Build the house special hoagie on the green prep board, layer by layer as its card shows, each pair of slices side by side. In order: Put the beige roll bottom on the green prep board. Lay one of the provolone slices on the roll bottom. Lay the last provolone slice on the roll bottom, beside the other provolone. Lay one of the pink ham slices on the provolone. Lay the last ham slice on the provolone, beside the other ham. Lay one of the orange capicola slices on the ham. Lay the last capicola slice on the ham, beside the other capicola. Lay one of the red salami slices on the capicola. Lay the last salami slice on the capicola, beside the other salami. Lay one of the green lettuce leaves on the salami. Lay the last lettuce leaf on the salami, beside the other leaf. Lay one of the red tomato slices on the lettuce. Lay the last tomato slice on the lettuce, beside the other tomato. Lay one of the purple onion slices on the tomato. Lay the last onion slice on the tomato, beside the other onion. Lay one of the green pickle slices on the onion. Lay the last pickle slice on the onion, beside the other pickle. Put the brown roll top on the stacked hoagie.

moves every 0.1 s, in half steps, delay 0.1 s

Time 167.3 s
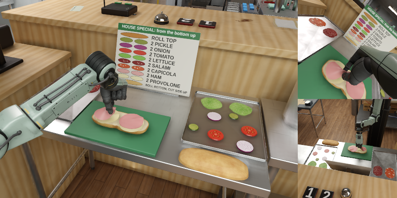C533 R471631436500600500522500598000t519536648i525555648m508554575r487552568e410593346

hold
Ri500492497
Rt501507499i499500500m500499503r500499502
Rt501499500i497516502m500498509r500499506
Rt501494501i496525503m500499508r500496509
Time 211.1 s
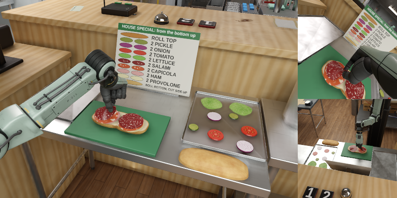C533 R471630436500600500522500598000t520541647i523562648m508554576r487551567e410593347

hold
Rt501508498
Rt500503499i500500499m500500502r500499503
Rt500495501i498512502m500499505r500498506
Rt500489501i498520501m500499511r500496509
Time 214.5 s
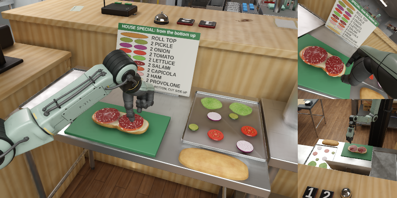C533 R496622413500600500546500589019t520529649i520583650m508552589r487548580e417593343

B500500436
B500500434
B500500433
B500500432
B500500432
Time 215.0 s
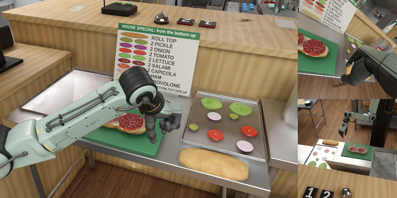C533 R517622382500600500569500573019t520529649i520583650m508552589r487548580e421593336

B500500433
B500500435
B500500437
B500500439
B500500442
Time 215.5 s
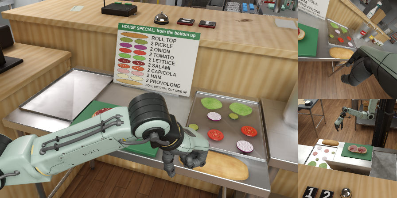C533 R527622353500600500583500555019t520529649i520583650m508552589r487548580e423593330

B500500447
B500500452
B500500456
B500500461
B500500467
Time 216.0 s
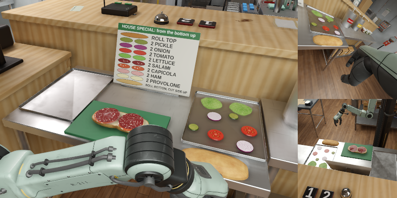C533 R530622326500600500593500537019t520529649i520583650m508552589r487548580e424593325

R500500502 B500500473
B500500479
B500500486
R500500502500498500500 B500500493
B502500498
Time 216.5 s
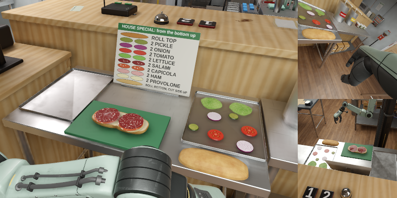C533 R529622313500600500596500528019t520529649i520583650m508552589r487548580e424593322

B509500500
B519500501
B529500501
B538500500
B545500500
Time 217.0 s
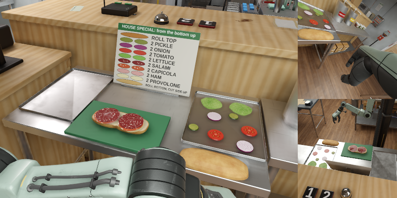C533 R539622313500600500596500529019t520529649i520583650m508552589r487548580e436593322

B551500500
R500500500 B556500500
B558500500
B559500500
B558500500
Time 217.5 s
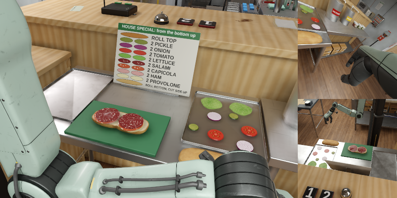C533 R565622313500600500596500529019t520529649i520583650m508552589r487548580e460593321

B555500500
B550500500
B544500500
B537500500
B528500500
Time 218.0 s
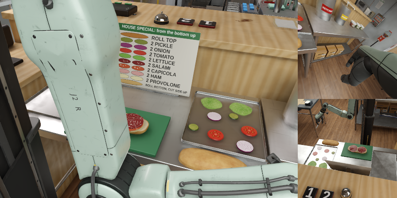C533 R595622312500600500596500529019t520529649i520583650m508552589r487548580e489593321

B518500500
B508500500
B502500503
B499500510
B499500519
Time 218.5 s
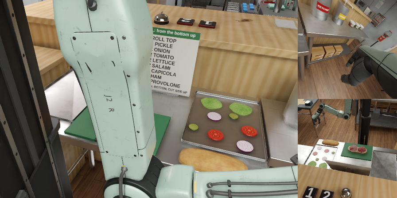C533 R603622313500600500596500530019t520529649i520583650m508552589r487548580e497593321

B500500527
B500500534
R500500502 B500500541
B500500547
R498500502 B500500552
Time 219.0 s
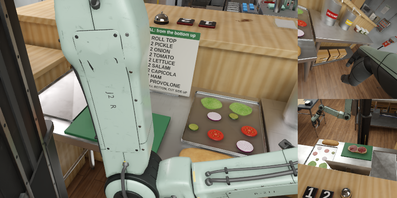C533 R603622328500600500592500540019t520529649i520583650m508552589r487548580e497593324

R500500502 B500500557
B500500561
B500500564
B500500565
B500500565
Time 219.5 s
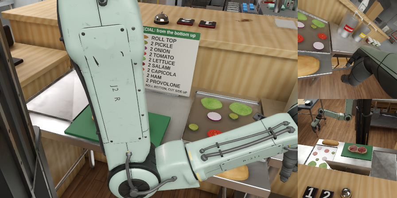C533 R599622358500600500581500559019t520529649i520583650m508552589r487548580e496593330

B500500565
B500500564
B500500562
B500500558
B500500553
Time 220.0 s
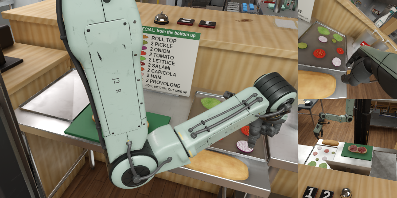C533 R585622391500600500562500578019t520529649i520583650m508552589r487548580e493593338

B500500547
B500500542
B500500535
B500500528
R501500498 B500500520
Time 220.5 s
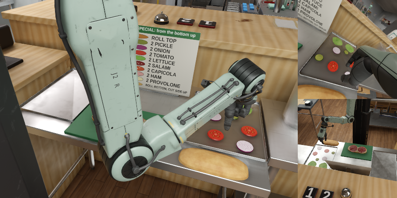C533 R573622408500600500550500587019t520529649i520583650m508552589r487548580e491593341

B500500511
R501500498
hold
hold
hold
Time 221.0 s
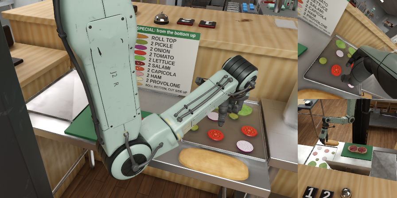C533 R570622412500600500546500589019t520529649i520583650m508552589r487548580e490593342

E504500
E524500
E554500
E582500
E595500
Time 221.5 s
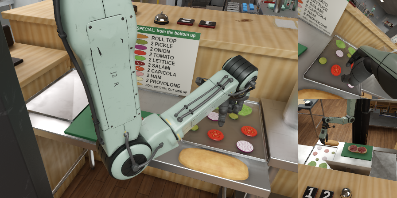C533 R570622412500600500546500589019t520529649i520583650m508552589r487548580e491593342

E586500
E558500
hold
hold
hold
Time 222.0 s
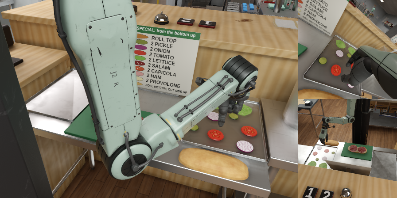C533 R570622412500600500546500589019t520529649i520583650m508552589r487548580e491593342

R498500501
hold
hold
R506500517t500498500i499501500
R511498539
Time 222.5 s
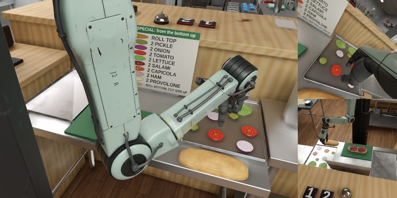C533 R570622413500600500546500589019t519529649i520584650m508552589r487548580e491593343

R519498566
R524498588
R526500598
R526502602
R525506605
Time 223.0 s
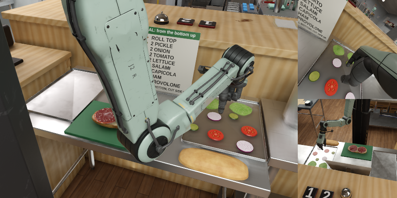C533 R577622437499600499546501589021t519528649i520584650m508552589r487548580e504589355

R526514602
R525522600
R525530599
R525536594
R523538584
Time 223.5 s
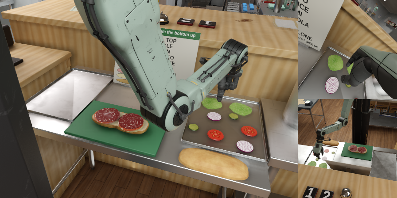C533 R584629464499600499546502589021t519528649i520584650m508552589r487548580e516581373

R517532562
R512524541
R505512520
hold
R501500497502502499500
